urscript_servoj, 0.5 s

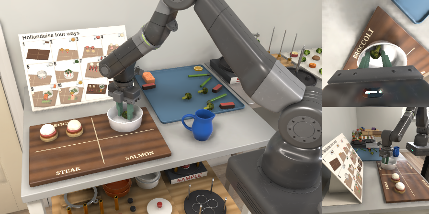R joints -42 59 72 0 49 93, 537 341 40, 0 0 -100, -77 -63 0, 33. Torso joints 517. Base. Camera -384 551 696, 78 -30 -55, -34 -94 3
servoj([-0.7317, 1.0334, 1.2586, -0.0001, 0.8500, 1.6147])
rq_move(178)
set_torso([0.517])
set_base([0.000, 0.000, 0.0000])

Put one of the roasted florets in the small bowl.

servoj([-0.7293, 1.0328, 1.2605, 0.0000, 0.8495, 1.6123])
rq_move(155)
set_base([0.000, 0.000, -0.0001])
